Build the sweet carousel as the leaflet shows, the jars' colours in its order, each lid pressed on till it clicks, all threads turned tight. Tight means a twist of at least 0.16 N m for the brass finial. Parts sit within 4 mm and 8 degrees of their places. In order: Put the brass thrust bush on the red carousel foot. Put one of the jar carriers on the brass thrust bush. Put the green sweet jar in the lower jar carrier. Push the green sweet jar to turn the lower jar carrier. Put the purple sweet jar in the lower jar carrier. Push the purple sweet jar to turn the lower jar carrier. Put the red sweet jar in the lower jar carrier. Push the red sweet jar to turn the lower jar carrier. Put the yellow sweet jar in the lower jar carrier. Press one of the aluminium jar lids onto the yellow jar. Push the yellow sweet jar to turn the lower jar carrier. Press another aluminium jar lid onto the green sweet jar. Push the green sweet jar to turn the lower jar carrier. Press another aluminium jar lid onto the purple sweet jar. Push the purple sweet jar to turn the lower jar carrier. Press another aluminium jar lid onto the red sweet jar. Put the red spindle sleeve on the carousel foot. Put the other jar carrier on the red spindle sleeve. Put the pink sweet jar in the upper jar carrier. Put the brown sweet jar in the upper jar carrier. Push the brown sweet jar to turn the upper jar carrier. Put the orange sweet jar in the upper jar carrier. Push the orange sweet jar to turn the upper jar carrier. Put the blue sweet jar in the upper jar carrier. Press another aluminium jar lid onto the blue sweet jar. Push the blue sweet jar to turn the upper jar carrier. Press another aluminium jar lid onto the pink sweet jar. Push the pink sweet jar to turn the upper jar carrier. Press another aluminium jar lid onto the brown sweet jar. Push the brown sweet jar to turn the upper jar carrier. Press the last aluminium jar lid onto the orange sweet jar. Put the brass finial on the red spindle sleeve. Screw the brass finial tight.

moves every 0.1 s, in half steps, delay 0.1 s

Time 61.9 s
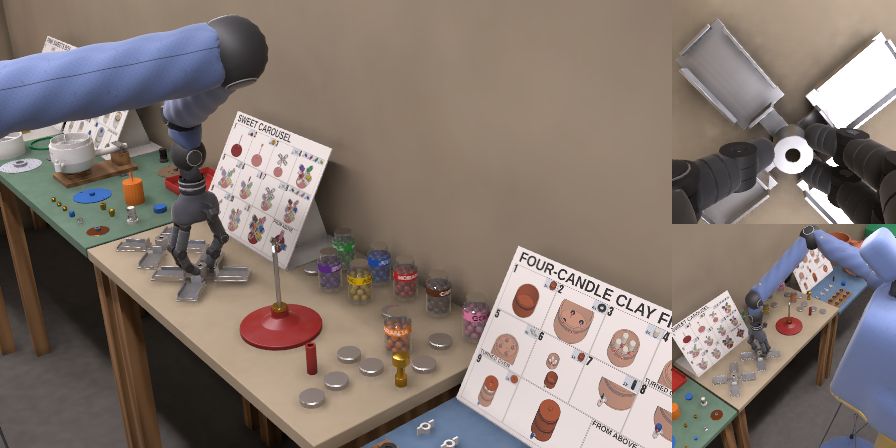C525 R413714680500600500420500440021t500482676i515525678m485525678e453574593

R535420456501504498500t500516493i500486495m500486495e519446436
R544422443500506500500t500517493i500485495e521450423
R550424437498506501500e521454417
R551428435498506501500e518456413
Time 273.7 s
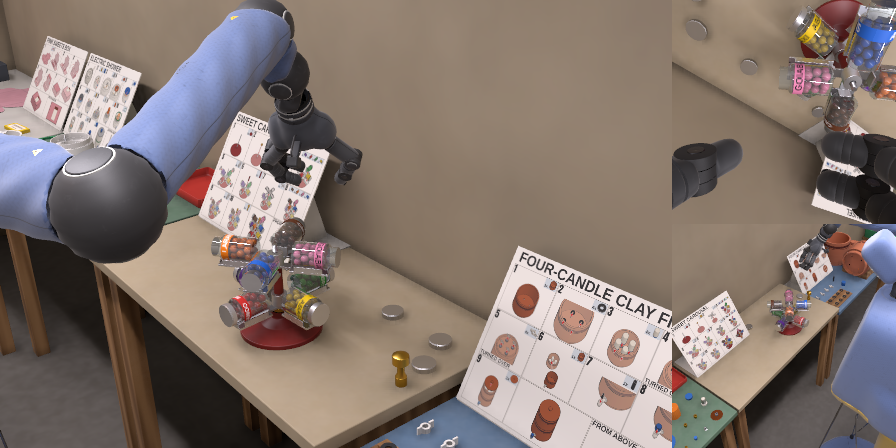C525 R488634596512585551403499525053t500459667i515535661m485535661e436582451

R552542562463502509500t500499500i500500499m500500499e577430646
R549552559462504507500t500500496i500500499e568436651
R547558553462504507500t500504497i500497499m500496499e561458655
R542564550462502507500t500501496i500501500m500501500e553478655
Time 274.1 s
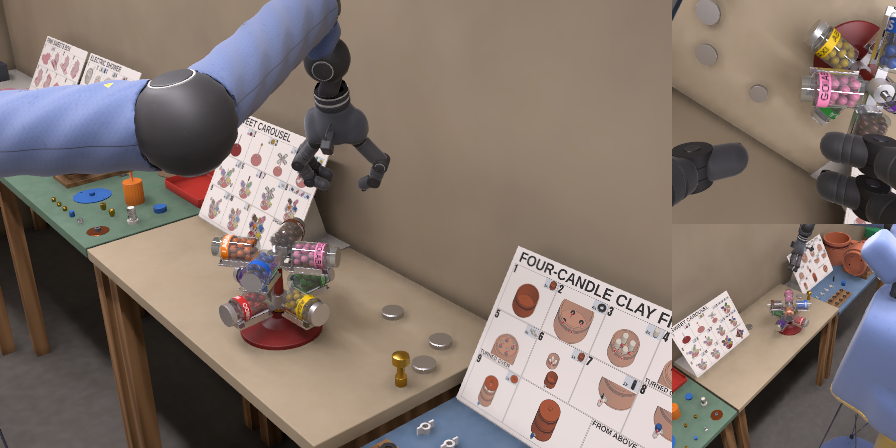C525 R499644608506596528404498527049t500463661i515534660m485534661e453570480

R539570547465502508500e542474661
R537578547469502507500i500502501e529462654
R537586547476502503500e518456645
R536594545485502500500e510466624
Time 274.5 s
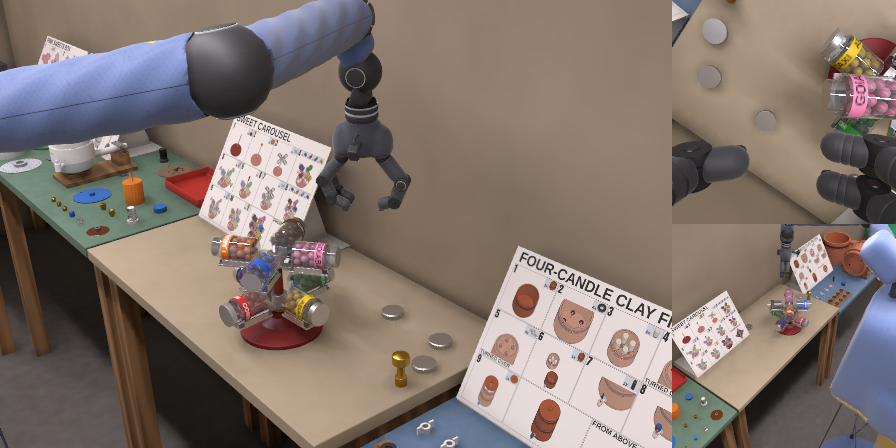C525 R508660616499600505404498528048t500464659i515535661m485535660e461563511

R535600540493500498500e509500600
R533602534e512538574
R528608531e513564559
R523612529e512570555
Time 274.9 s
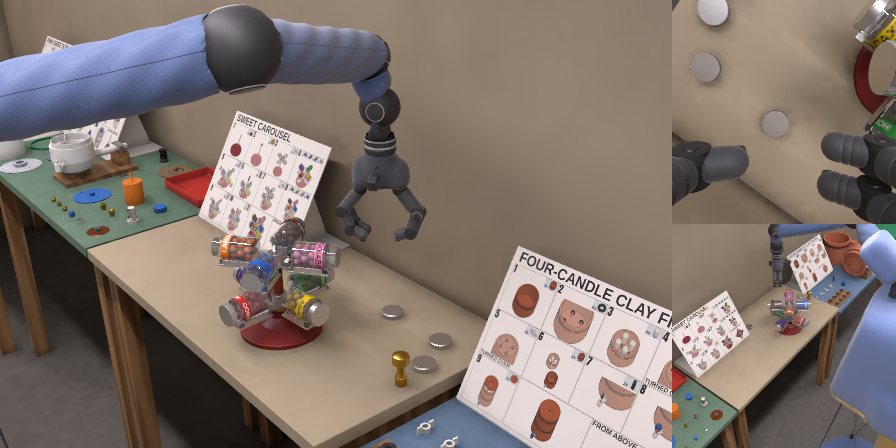C525 R516683625499600500404499529049t500464659i515535661m485535660e464565535

R518612526e509570552
R510596520e507572538
R504574513e505566524
R500544506e503542516
